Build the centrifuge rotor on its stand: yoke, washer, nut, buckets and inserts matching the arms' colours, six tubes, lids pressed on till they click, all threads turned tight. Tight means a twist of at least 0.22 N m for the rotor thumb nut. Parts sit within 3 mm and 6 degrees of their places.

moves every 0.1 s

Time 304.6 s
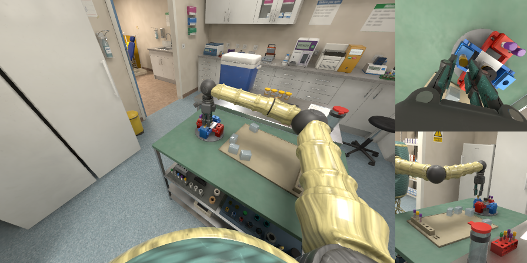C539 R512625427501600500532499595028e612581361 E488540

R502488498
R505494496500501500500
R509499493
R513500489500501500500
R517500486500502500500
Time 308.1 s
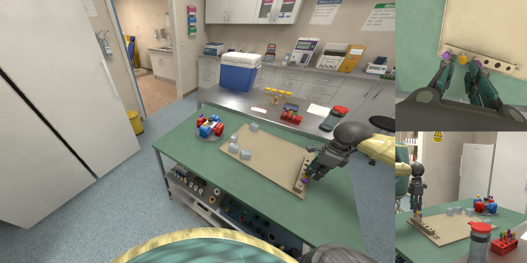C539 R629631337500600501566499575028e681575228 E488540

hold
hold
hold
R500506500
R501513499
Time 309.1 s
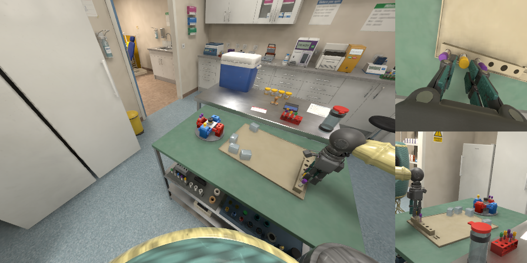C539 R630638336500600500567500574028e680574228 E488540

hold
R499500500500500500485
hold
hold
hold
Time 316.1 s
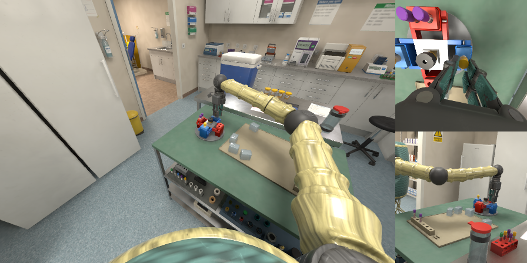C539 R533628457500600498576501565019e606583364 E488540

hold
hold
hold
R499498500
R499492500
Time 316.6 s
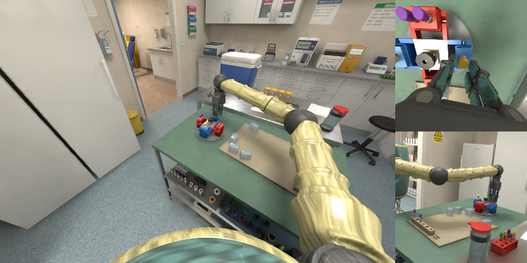C539 R533628457501600498576501565029e606583364 E488540

R500486500
R500483499
R500484498
R503490496
R506497493
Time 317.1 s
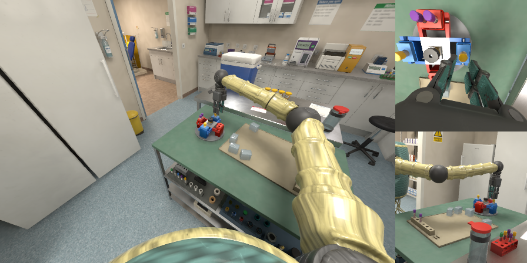C539 R534621456501600498576501565029e607580364 E488540

R510500488500501500500
R513500484
R518499479
R521499475e528506484
R525499471499501500500
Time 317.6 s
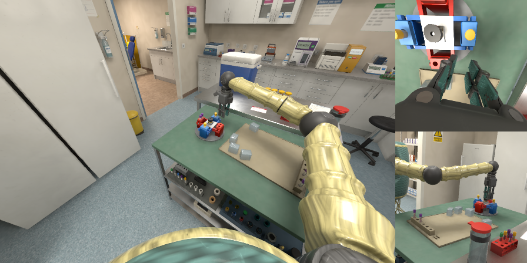C539 R543621446501600499576500565029e618581358 E488540

R528500468499502500497
R532499464
R535499460500501500500
R537499457500502500500e543501463
R538499457e541502461
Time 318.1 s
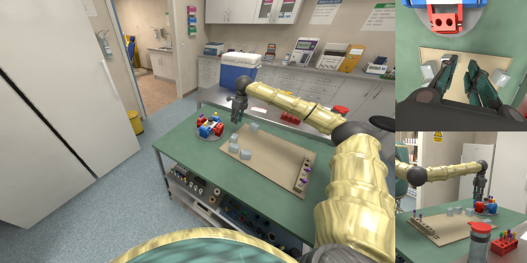C539 R562621425501600499578500562026e640581341 E488540

R538499457499501500500e539502459
R538499457499501500500
R537500457499502500500
R538499457
R538499457499501501500
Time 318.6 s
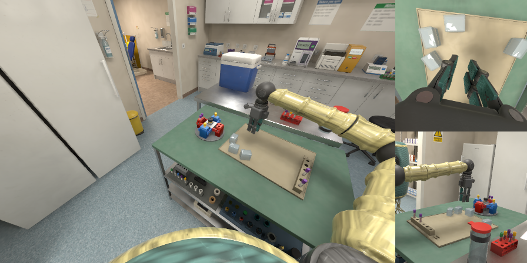C539 R582622403501600499580500560026e660581318 E488540

R538499457500501501500
R538499457500502500500
R538499456
R537499457499502500500
R538499457
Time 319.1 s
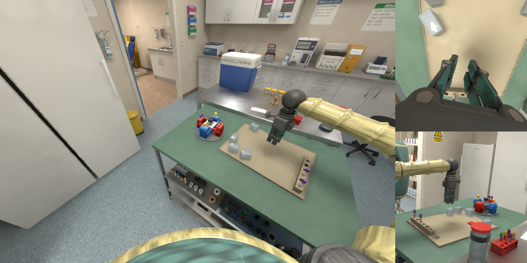C539 R603622380500600500581500558026e675578289 E488540

R538500457499501500500
R538501457500501500500
R536503459500502500500e509492440
R534506461e506491445
R530509464e503491450
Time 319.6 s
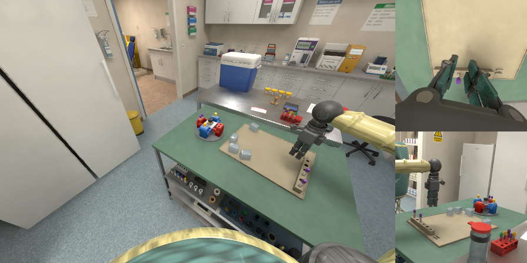C539 R622624358500600500583500556025e681575257 E488540

R527510469499501500500
R523511473
R520511477500501500500
R516511481
R512510485
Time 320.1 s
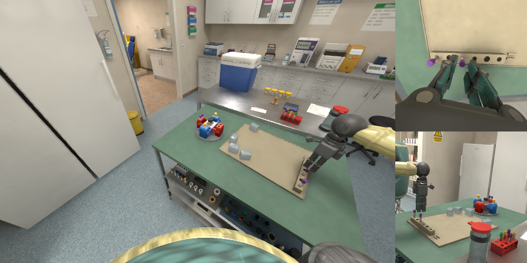C539 R633630345499600500583500555026e681572236 E488540

R508508490
R505505494
hold
hold
hold
hold
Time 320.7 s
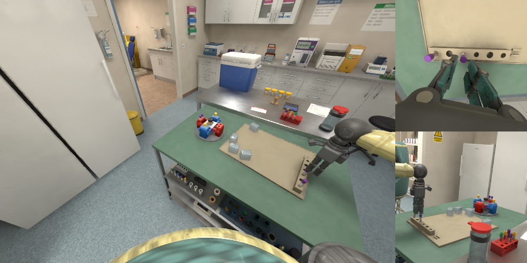C539 R636632343500600500583500555026e681572232 E488540

R499507500500501500500
R499513501
R499514501
R500511500
hold
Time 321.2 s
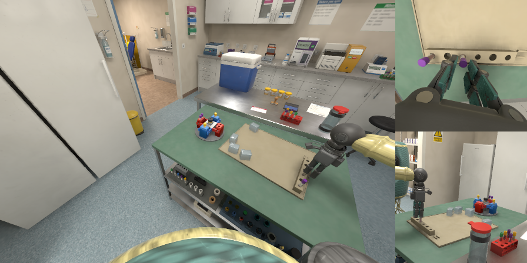C539 R636638343500600500584501554025e681572233 E488540

R499501500
hold
hold
R499498500
R499497500500500499484
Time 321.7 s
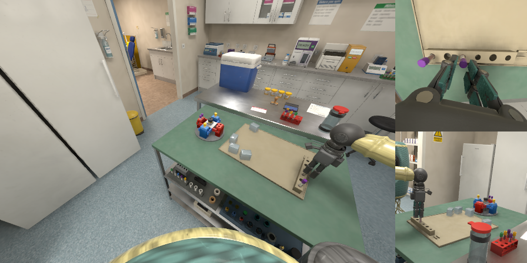C539 R635638344500600500584500554025e681572233 E488540

hold
hold
hold
R499498500
R499492500
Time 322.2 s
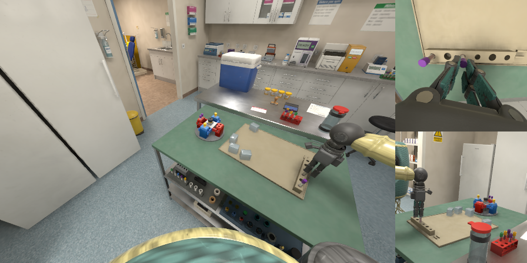C539 R635637344500600500584500554015e681572233 E488540

R499484500e500496498
R498473501
R497463502
R493456505
R490455508
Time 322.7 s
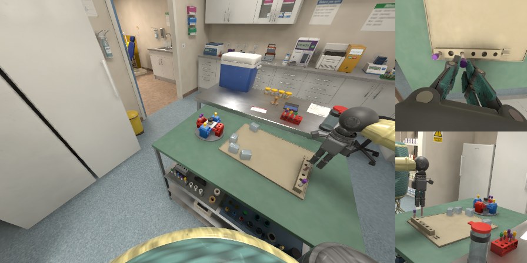C539 R634619345500600500584499554015e681572235 E488540

R486462512500499500500
R482472516
R477484520
R473493523499499500500
R468498527500498500500
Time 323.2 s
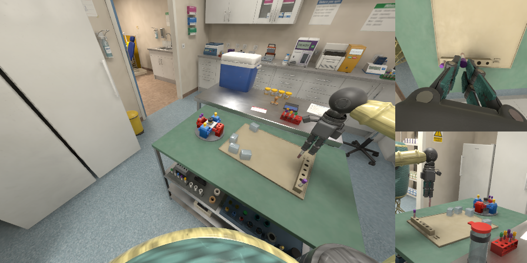C539 R622609355500600500583500556015e682574251 E488540

R464500530
R460500533500499500500
R458500535500498500500
R456500537
R456500537501498500500
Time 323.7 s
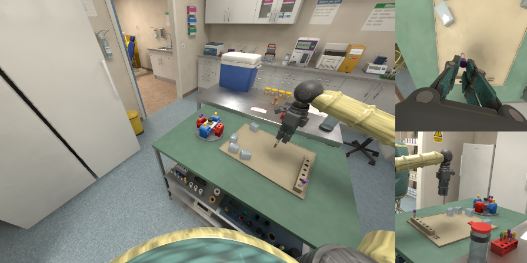C539 R600609373500600499581500558015e677576281 E488540

R456500536501498500500
R456500536501498500500e479506556
R456500537e476507555
R456500537500498501500e473506552
R456499537e471506549
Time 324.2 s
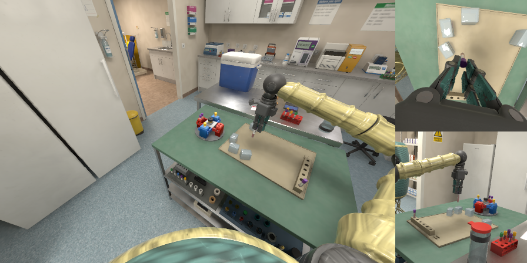C539 R577608393500600499579501561015e664578311 E488540

R456500536501498500500
R456500536
R457500536501498500500
R459500535501498500500
R461500533e468490535
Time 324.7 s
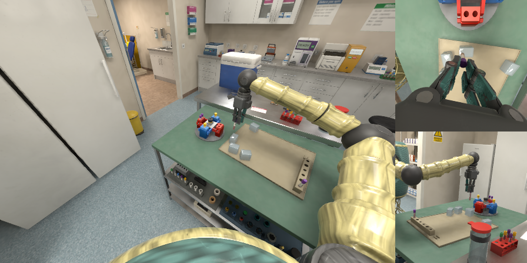C539 R554609412500600499577501564015e645580336 E488540

R465499529501499500500
R469499525501498500500
R474500522
R479500519
R483500515
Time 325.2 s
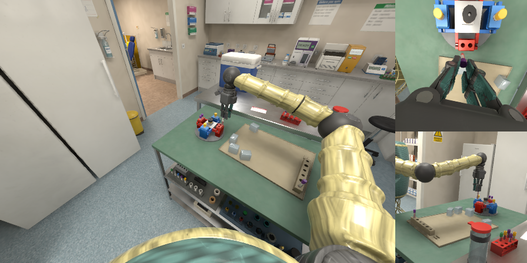C539 R540610425500600499576500565015e631577349 E488540

R487501511501499500500
R491502507
R494504504
R497504501
R499503500
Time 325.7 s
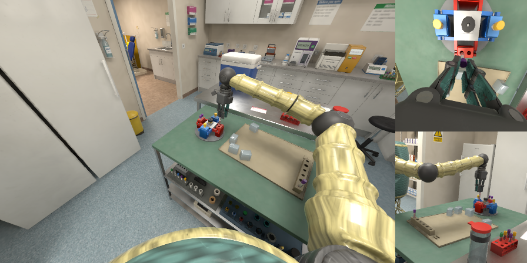C539 R536612428500600500576500566015e626577353 E488540

hold
R500500499
hold
R499500500
R499500500
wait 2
R499506499500500499500
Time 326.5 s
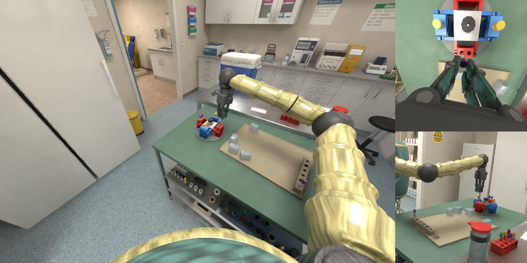C539 R536612428500600500576500566015e626578352 E488540

R499512499501500498500
R498515499e501508499
R499514499e500509500
R500516499
R500518499
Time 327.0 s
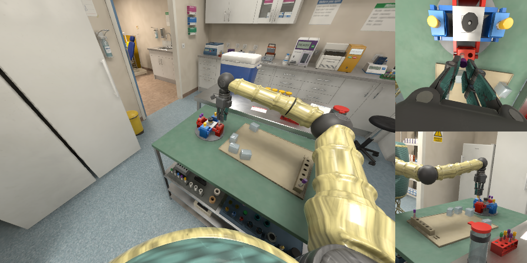C539 R536618428502600501576498566015e627580352 E488540

R500520499
R500518500
R500515500
R499511500
R499506499
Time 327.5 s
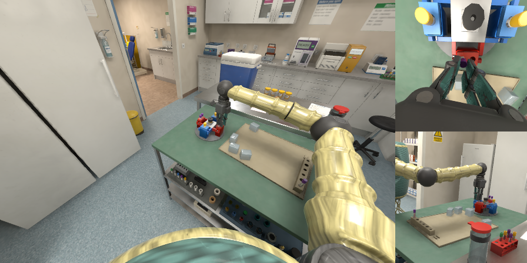C539 R536627428502600501576498566015e627583352 E488540

hold
hold
hold
R500501500
R500501500499500500510
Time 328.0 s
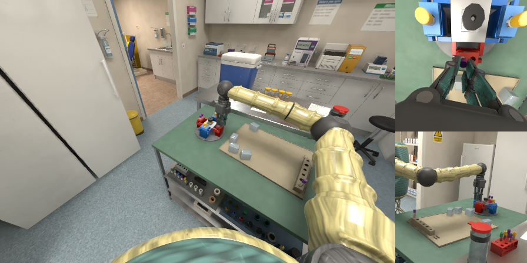C539 R536627428502600501576498565015e627583352 E488540

R500500500499500500509
hold
R499499499
R499498499
R499493500
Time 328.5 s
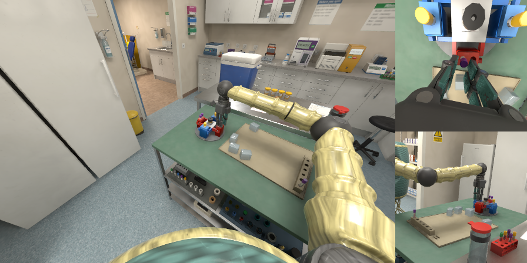C539 R536627428502600500576499565024e627583352 E488540

R500486500
R500484499e500497500
R500486498
R502493496500499500500
R506497493500497500500
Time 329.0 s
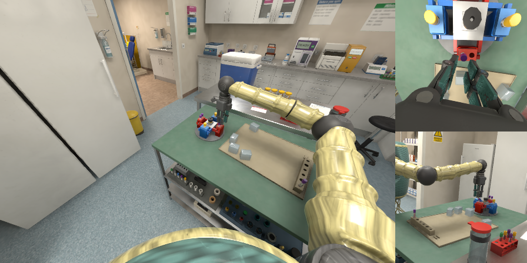C539 R537622427502600501575498566024e628581352 E488540

R511499488500496500500
R514499484500495500500
R517500480500493500500
R520499476500491500500
R525499471499490500500
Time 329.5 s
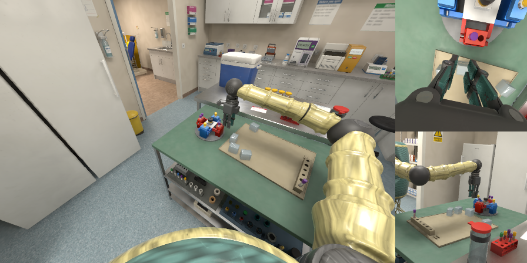C539 R546621416501600501566498575024e638581344 E488540

R529499467499489500503e531503470
R533499464499487500500e535503464
R536499461499486500500e534500461
R538499459499486500500e537498455
R538499457499485500500e535497452
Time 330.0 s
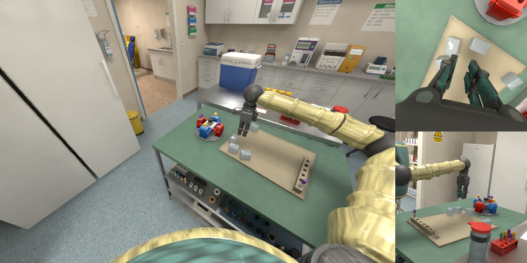C539 R565621396501600501545498589027e656580324 E488540

R538500457499485500500
R538498458499485500500
R538500457499485500500
R538499457499485500500
R539499458498485500500
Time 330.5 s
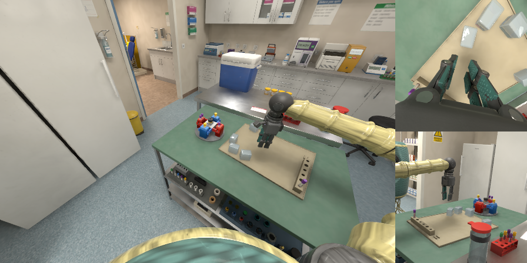C539 R586622373501600501518498598027e672578295 E488540

R539499458499485500500
R538499458499486500500
R538500457499486500500
R537503459499486500500
R535505461499486500500
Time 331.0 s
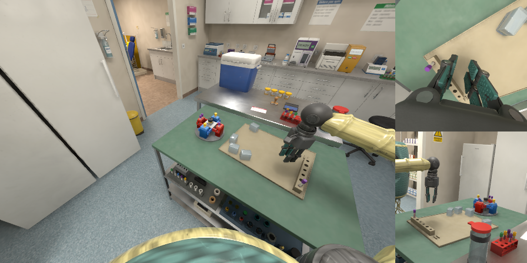C539 R607623351500600501492499600027e681576261 E488540

R531508465499487500500e502491444
R528510469499489500500
R524510474499491499500
R520510478499492500500
R516511482499494500500
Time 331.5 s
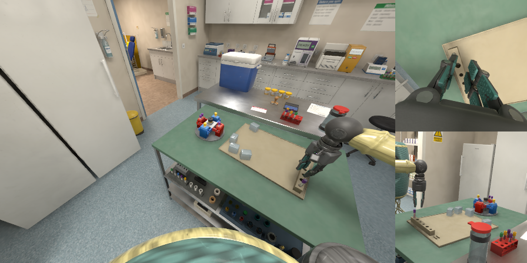C539 R620628337500600500473500596027e681573235 E488540

R512511486500496500500
R508509490500497500500
R505505494500498499500
R502502497500499499500
hold
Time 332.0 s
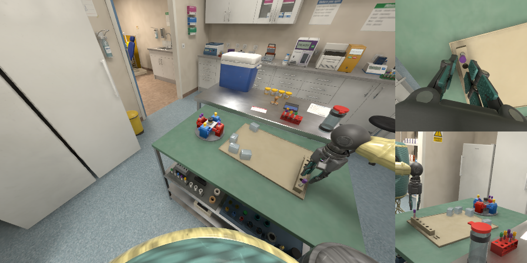C539 R624631333500600500469500595027e680572227 E488540

hold
hold
R500507500
R501515499
R501517499
R500514499
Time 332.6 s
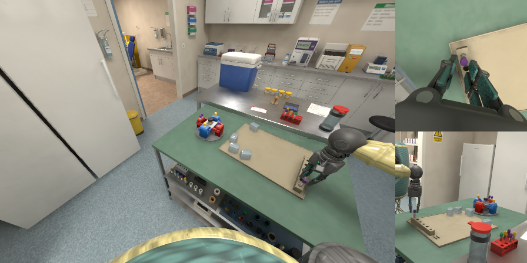C539 R624636333500600500469500595027e680572227 E488540

hold
R499502500
hold
hold
R499498500
R498497500500500500483
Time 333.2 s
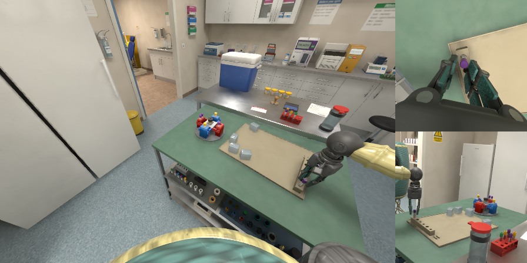C539 R624638333500600500469500595027e680572227 E488540

R498497500
hold
hold
R499499500
R499493500500500500494
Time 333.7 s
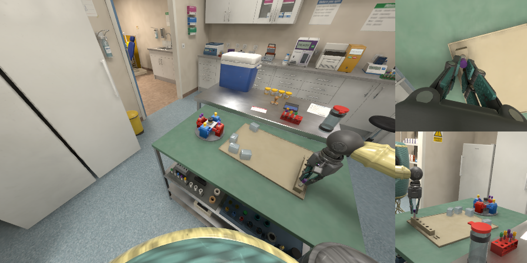C539 R624637333500600500469500595015e680572227 E488540

R499484500500500500504e500498499
R498472501e500497501
R497462502
R495457506499499500500
R492455510
